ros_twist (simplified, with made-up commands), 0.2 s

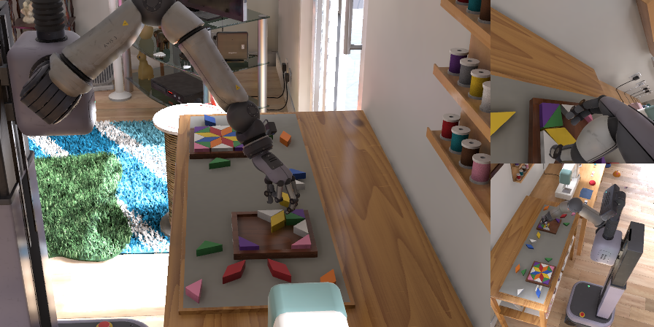R 540 -243 61, 0 0 -100, 67 -74 -1, 42, tips 12 12 105, 20 66 105, 5 67 105, -8 34 54. Base. Camera 407 -1634 839, 4 90 -44, 100 -5 -1

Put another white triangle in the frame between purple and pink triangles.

twist: {linear: {x: 0.045, y: 0.177, z: 0.013}, angular: {x: -0.02, y: 0.00, z: -0.70}}
gripper: {position: 0.042}
thumb: {thumb_x: 0.000, thumb_y: 0.000, thumb_z: 0.000}
index: {index_x: 0.000, index_y: 0.000, index_z: 0.000}
middle: {middle_x: 0.000, middle_y: 0.000, middle_z: 0.000}
ring: {ring_x: 0.000, ring_y: 0.000, ring_z: 0.000}
cmd_vel: {linear: {x: 0.000, y: 0.000}, angular: {z: 0.00}}
